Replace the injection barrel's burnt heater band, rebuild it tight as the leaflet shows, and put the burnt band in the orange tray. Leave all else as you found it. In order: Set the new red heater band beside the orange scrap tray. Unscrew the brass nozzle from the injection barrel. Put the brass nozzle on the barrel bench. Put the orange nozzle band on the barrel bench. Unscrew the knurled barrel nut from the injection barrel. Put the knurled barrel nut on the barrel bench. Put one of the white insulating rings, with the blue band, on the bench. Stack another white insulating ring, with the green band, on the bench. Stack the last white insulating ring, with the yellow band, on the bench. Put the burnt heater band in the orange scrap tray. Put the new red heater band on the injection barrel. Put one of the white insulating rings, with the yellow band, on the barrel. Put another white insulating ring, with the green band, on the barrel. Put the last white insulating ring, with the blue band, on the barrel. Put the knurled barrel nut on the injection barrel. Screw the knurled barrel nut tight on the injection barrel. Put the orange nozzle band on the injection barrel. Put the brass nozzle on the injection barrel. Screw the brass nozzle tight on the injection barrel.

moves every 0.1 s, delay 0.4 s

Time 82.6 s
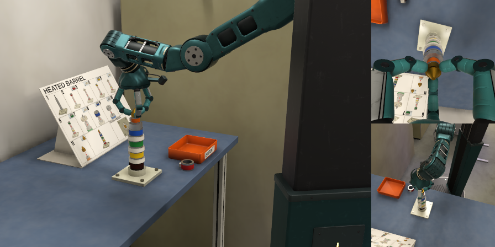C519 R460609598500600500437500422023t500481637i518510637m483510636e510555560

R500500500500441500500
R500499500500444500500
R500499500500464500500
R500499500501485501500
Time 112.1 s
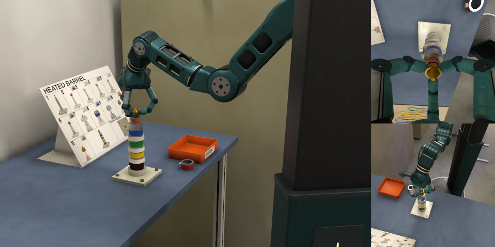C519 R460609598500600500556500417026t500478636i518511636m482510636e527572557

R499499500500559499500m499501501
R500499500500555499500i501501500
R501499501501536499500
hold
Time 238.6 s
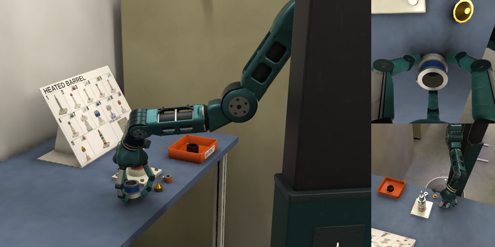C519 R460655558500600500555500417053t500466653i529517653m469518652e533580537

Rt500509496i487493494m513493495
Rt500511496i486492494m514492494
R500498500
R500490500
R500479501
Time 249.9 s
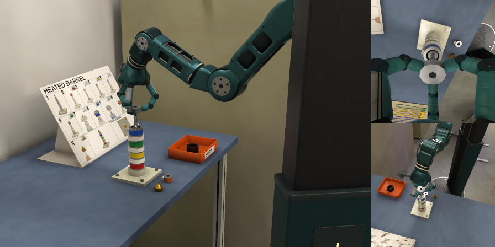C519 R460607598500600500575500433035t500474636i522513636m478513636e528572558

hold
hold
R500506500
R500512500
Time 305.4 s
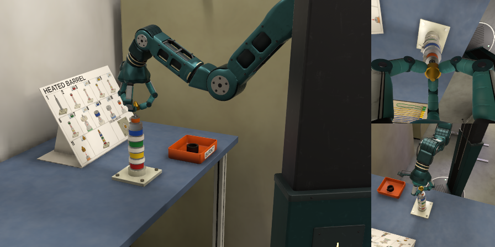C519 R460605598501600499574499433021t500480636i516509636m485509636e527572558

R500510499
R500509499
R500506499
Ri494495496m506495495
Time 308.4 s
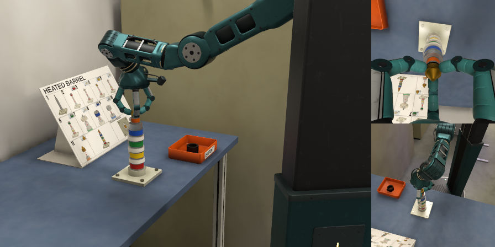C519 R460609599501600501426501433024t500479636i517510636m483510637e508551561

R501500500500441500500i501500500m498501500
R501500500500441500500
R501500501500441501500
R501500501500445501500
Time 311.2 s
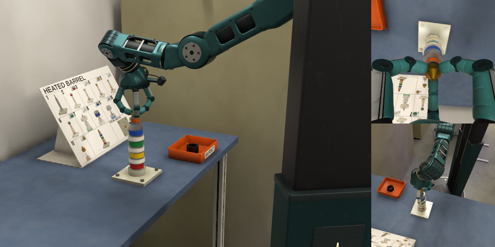C519 R460609598500600500424500435021t500481636i516509635m484509636e508550561

R501499500500499501500t500502499i498498499m502499499
R501499500500497501500t500499500i501500500m499500500
R501499500500495500500i501501500
R500499500500491500500t500498500i502501500m499501500
R500500500500473500500t500497500i502501500m498501500
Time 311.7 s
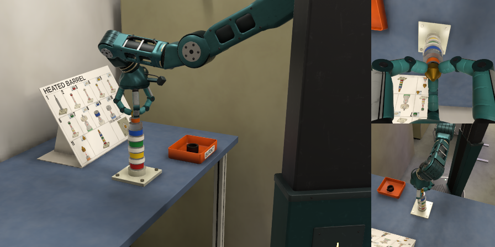C519 R460609598501600500424500435021t500481636i516509636m484509636e507550561

R500500499500454500500
R501500499500443500500
R501500500500441501500
R501500500500441501500i501501500
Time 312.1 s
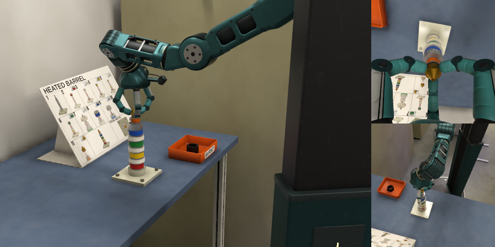C519 R460609599500600500429500430025t500479636i518510636m482510636e509552561

R501500500501441500500
R501500501501442500500m499500500
R501501501500445501500t500499501
R500500501500464501500
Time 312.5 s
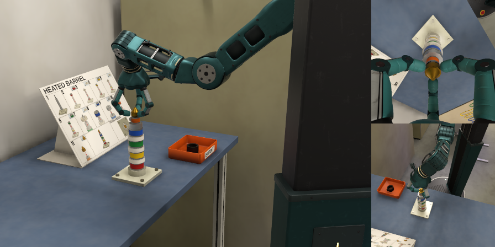C519 R460609598500600499493499400029t500477636i519511636m480511636e518565556

hold
hold
hold
Rt500503500i498499500m502499500
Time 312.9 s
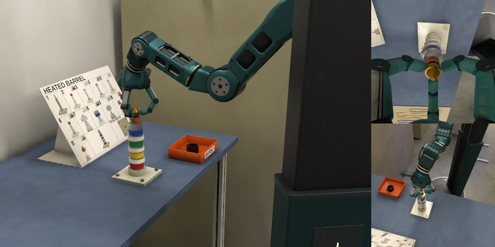C519 R460609598500600500568500427030t500477636i520512636m480512637e528572557

R501500500500502500500t500505500i496498500m504497500
R501500500500505500500t500505500
R501500500500510500500t500504500i496498500m504498500
R500500500499527500500t500500499i498499499m502499498
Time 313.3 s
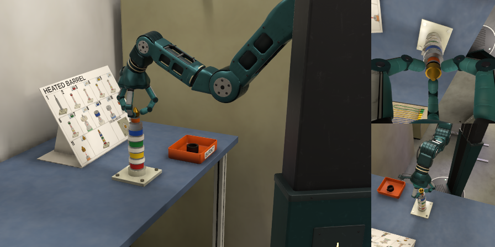C519 R460609598500600500577500436031t500476637i520512636m480512637e529573557

R500501500499546499500t500503497i495497496m506496495
R500501500500557499500t500506494i491495493m510494492
R500500500501559500500t500508495i490494493m511493492
R500499500501559500500
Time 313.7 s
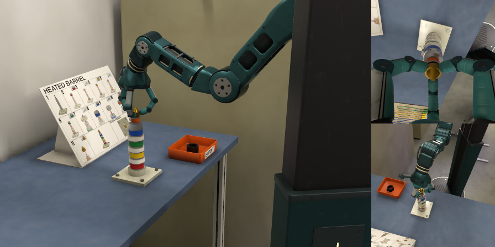C519 R460609598499600500572501430023t500480637i517510637m482510637e528573557

R500499500500559500500
R500499500500559500500
R500499500500555500500
R501498500500535499500
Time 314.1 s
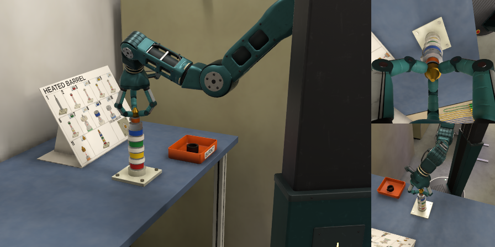C519 R460609598500600499508500400021t500481635i516509635m484509635e521568556

R501498500500514500500
hold
Rt500506497i492495495m508495495
R501499500500500500500t500504497i494496496m507496496
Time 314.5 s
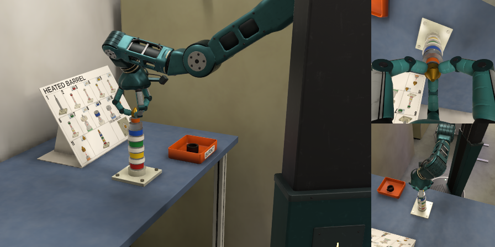C519 R460609598500600500433500426021t500481635i516509635m484509635e510554560

Rt500505497i493496495m508495495
R501499500500499500500t500503499i496498498m504497498
R501499500500498500500t500501500i499500500m501500500
R501499500500496500500t500499500i501500500m499500500
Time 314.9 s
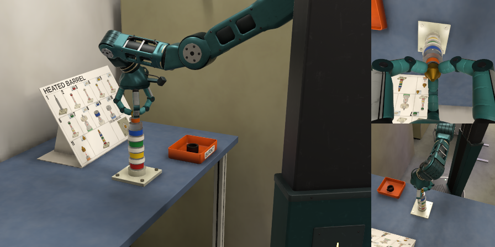C519 R460609598500600500424500435021t500481636i516509635m484509636e508551561

R501500500500495500500t500498500i501501500m499501500
R500500500500483500500t500497499i502501499m498501499
R500500500500463501500i502501499
R500500500500447501500
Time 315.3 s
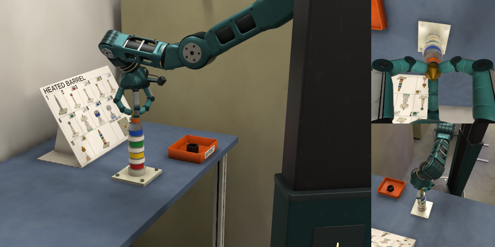C519 R460609598500600500425500434022t500481636i516509636m483510636e508551561

R501500500500442500500t500499500i501501500
R501500500501441500500
R501500500501441500500t500499501i501501501m499501501
R501500500500441500500
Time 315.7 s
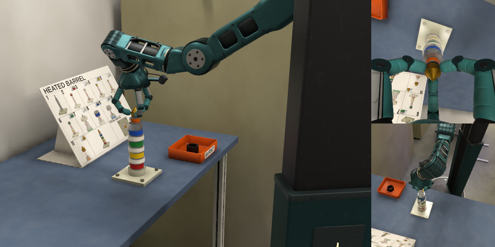C519 R460609598500600499445499417027t500478636i519511636m481511636e511557559

R501500501500441500500
R501500501500454501500
R500500501500476501500
hold
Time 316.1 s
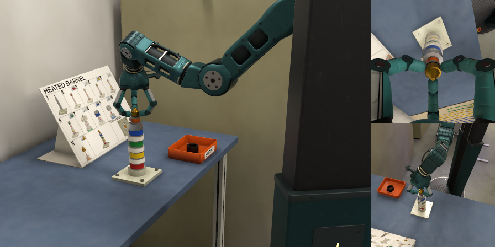C519 R460609598500600500524500403029t500477636i520511636m480511636e522569556

hold
R500500500500500500500
hold
hold
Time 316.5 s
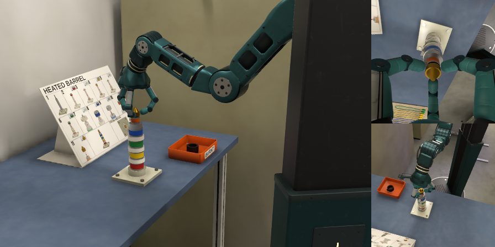C519 R460609599500600500576500435031t500476636i520512636m480512636e529573557

R501500500500501500500t500505500i496498500m504498500
R501500499499503500500
R500500499499505500500t500505500i496498500m504497500
R500500500500509500500t500500499i499499499m502499499
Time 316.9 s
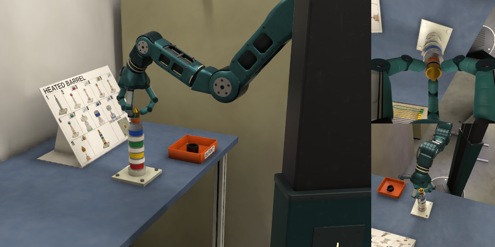C519 R460609598500600500577500436031t500476636i520512636m480512636e529573558

R500500500500527500500t500503497i495497496m506497496
R500500500500546500500t500506495i490494493m510494492
R500500500500557500500t500507496
R499499500501559499500t500507496m510494493
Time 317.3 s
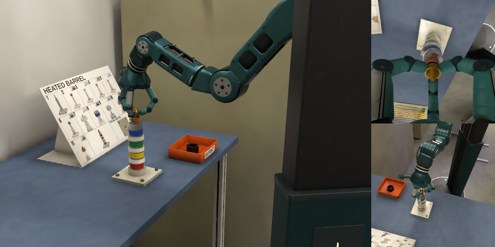C519 R460609598500600499574500433023t500480637i517510636m483510637e528573558

R499499500500559499500
R500499500500559500500
R500499501500559500500t500507496
R500499501501555499500
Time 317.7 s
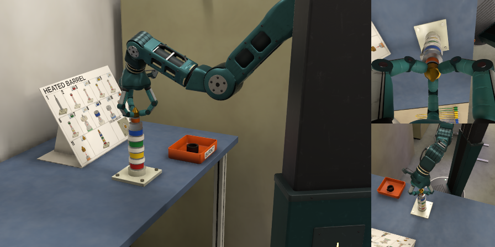C519 R460609598500600499529499404021t500481635i516509635m484509636e524570556

R501499501501536499500
hold
hold
hold
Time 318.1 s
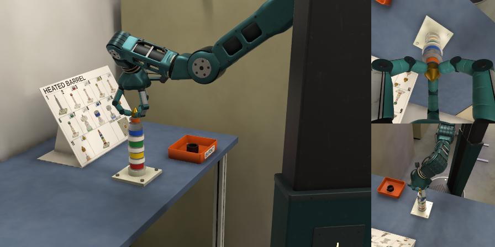C519 R460609598499600499448499414021t500481635i516509635m484509636e512558558

Rt500504498i495497497m505497497
R501499501500497501500t500499500i499500500m501500500
R501499501500495501500i501500500m499500500
R501499500500490501500t500498500i501501500m499501500
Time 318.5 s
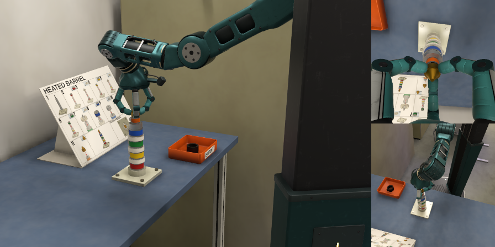C519 R460609598501600500424501435021t500481635i516509635m484509636e508551561

R500500500499472500500t500498499i502501499m498501499
R500501500499453500500
R501500500500443500500t500499500i502501500
R501500500500441501500
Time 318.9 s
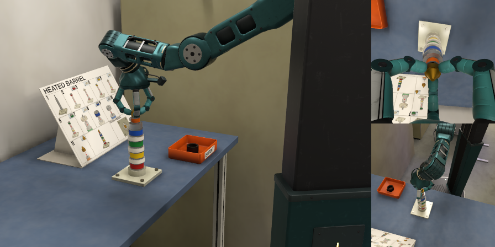C519 R460609598500600501426500433023t500480636i517510636m483510636e508552561

R501500500500441501500t500499501m499501501
R501500500501441500500
R501500500501442500500
R500500501500445501500i501501501
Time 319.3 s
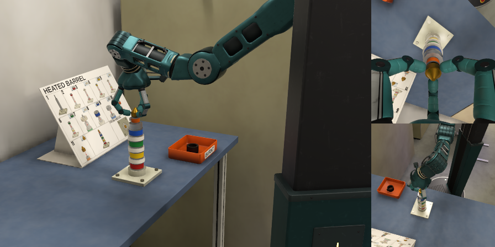C519 R460609598500600499473499404027t500478635i519511635m481511635e516562557

R500500501500464501500
hold
hold
hold
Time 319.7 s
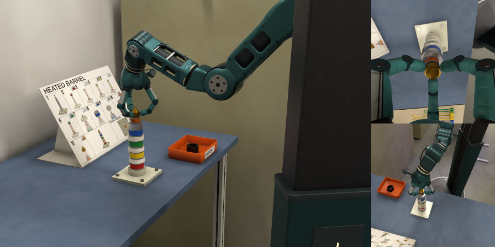C519 R460609598501600500553500415029t500477636i520511635m480511636e526571556

Rt500503500i498499500m502499500
R501500500500503500500t500505500i496498500m504498500
R501500501500505500500i496498500
R500500500500510500500t500501500i496498500m504498500
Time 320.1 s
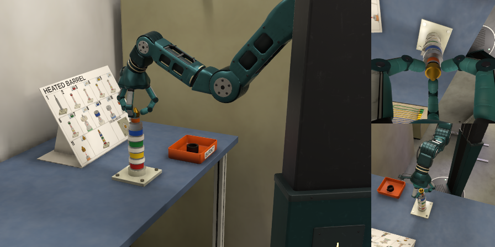C519 R460609598500600500577500436030t500477636i521512636m480511636e529573557

R500500500499527500500t500501499i497498498m503498498
R500501500499546500500t500504497i494496495m507496495
R500501500500556499500t500508495i490494492m510494492
R500500500501559499500t500508495m510494492
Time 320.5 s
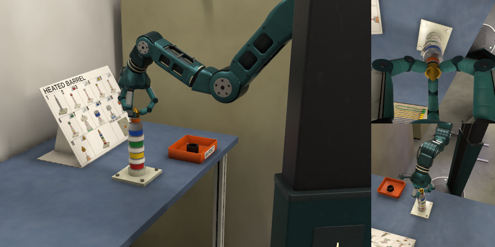C519 R460609598500600500574500433024t500480636i518510637m483510636e529573557

R500499500500559500500m510494493
R500499500500559500500
R500499501500559500500
R500499501501555499500
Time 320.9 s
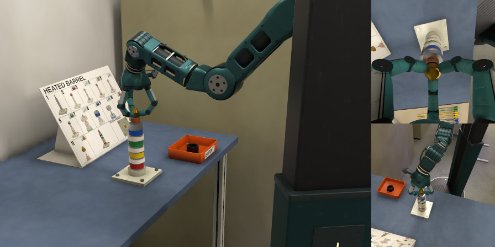C519 R460609598500600499529499404021t500481635i516509635m484509636e523570556

R501499501501536499500
hold
hold
R501499501499500501500
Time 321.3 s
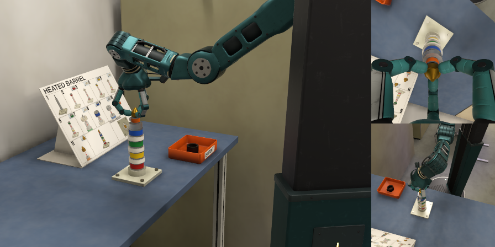C519 R460609598499600499448499414021t500481635i516509635m484509635e512558558

hold
hold
R501499500500498500500t500505497i493496496m508495495
R501499500500497500500t500502499i498498499m503498499
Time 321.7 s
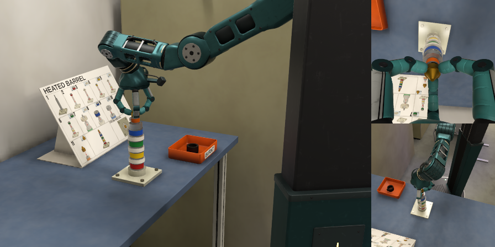C519 R460609598500600501424501435021t500481635i516509635m484509635e508551561

R501499500500495500500t500499500i501500500m499500500
R501499500500490500500i501501500m499501500
R500500500500472501500t500498500i502501500m498501500
R500500500500454501500t500497499i502501499m498501499
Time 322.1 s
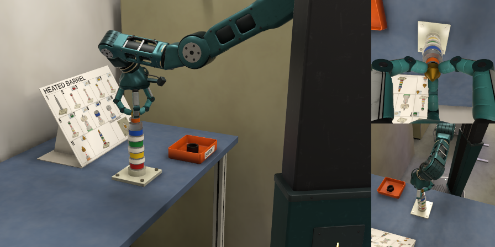C519 R460609598500600500424500435021t500481635i516509635m484509635e508551561

R501500500500444500500
R501500500500441500500t500499500
R501501500500441500500i501501501m499501501
R501500500500441500500t500500501
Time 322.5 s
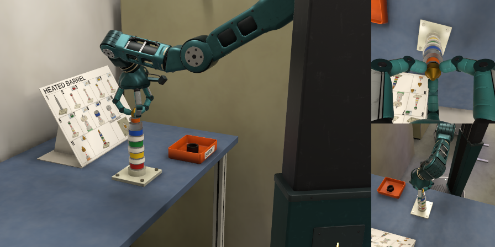C519 R460609598500600500438500422025t500479636i518510636m482510636e510555559

R501500501500441500500m499501501
R501500501500445501500
R500500501500465501500
R500500501500485501500
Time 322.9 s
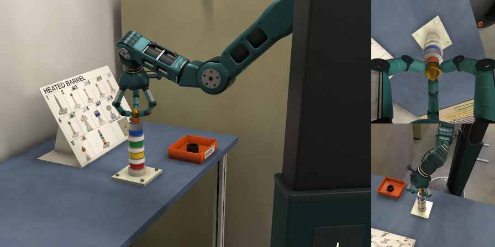C519 R460609598500600499514499401029t500477635i519511635m481511635e521568556

Rt500499500
hold
R500500499500501500500t500503500i498499500m502499500
R501500500500502500500t500505500i496498500m504498500
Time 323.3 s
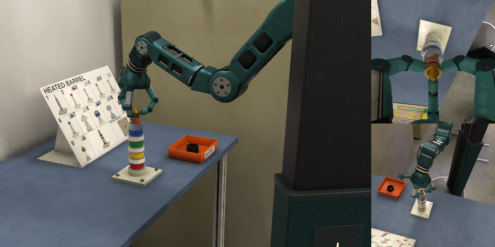C519 R460609598500600500575500434030t500477636i520512636m480512636e528573557

R501500500500503500500
R500500500500505500500t500504500i496498500m504498500
R500500499500509500500t500500499i498499498m502499498
R500500499500527500500t500503498i494497496m506497496
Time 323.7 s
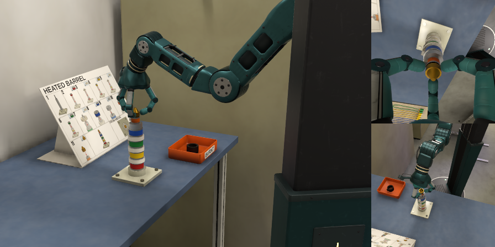C519 R460609598500600500577500436030t500477636i520511636m480512636e529573558

R500501499500546499500t500506495i491495493m509495493
R499500500500557500500t500507495i490494493m510494493
R500499500500559500500
R500499500500559500500t500507496
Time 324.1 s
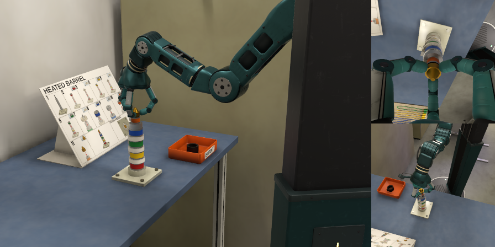C519 R460609598500600500572500431023t500480636i517510637m483510637e528573557

R500499500500559499500
R500499500500559499500
R500499500500555499500
R501499501501536499500
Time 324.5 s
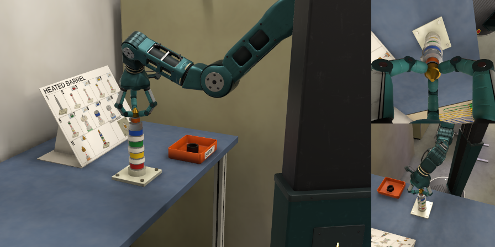C519 R460609598499600499508499400021t500481635i516509635m484509635e521568556

hold
R501499501500503500500
Rt500506496i492495495m508495495
Rt500504497i494496496m506496496
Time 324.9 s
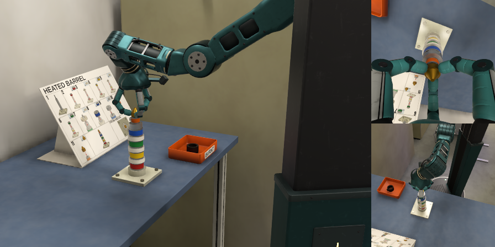C519 R460609598499600500433499426021t500481635i516509635m484509635e510554560

R501499500500499500500t500504498i495497497m505497497
R501499500500498500500t500501499i498499499m502499499
R501499500500497500500t500499500i501500500m499500500
R500499500500496500500t500498500
